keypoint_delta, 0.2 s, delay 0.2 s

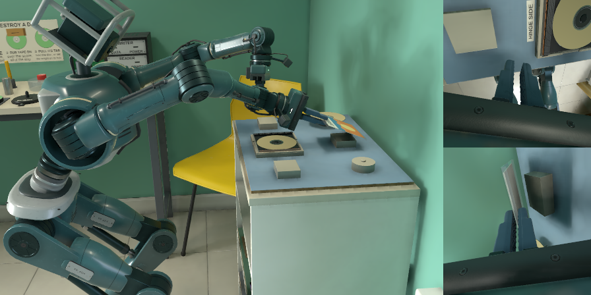R 282 445 1290, 93 37 5, -37 93 -2, 5. L 106 428 1424, -7 98 -21, -24 -22 -94, 10. Base. Camera 537, -1 38 93, 100 4 0

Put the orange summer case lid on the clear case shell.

R407508493507469498510479499 L500500500 B500500500
